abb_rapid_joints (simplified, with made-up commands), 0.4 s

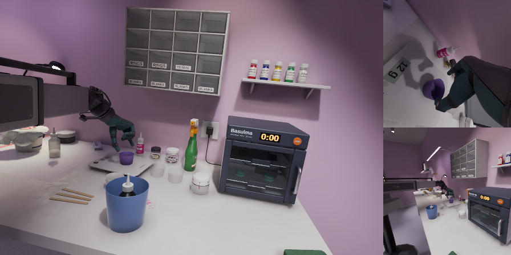R joints -59 87 204 -38 -65 29, 535 584 89, 21 -35 -91, 85 52 0, 42, tips 15 5 122, 15 88 122, 6 36 87, -9 31 78, -18 32 70. Torso joints 569. Camera 288 -213 360, 57 80 -21, 82 -56 10
MoveAbsJ [-58.6,86.7,203.7,-38.4,-64.8,29.1], v10, fine, tool0;
g_MoveTo 42.2;
Set_thumb [14.9,5.2,122.1];
Set_index [14.8,88.4,122.3];
Set_middle [6.3,36.3,86.7];
Set_ring [-8.6,31.1,78.3];
Set_little [-17.9,31.9,70.2];
Set_torso [568.6];

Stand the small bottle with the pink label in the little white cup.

MoveAbsJ [-59.9,90.9,242.4,-40.2,-63.2,13.7], v400, fine, tool0;
g_MoveTo 26.7;
Set_thumb [14.9,16.3,122.1];
Set_index [15.2,78.3,122.7];
Set_middle [6.7,36.6,87.1];
Set_ring [-8.6,30.9,77.6];
Set_little [-17.6,32.3,71.2];
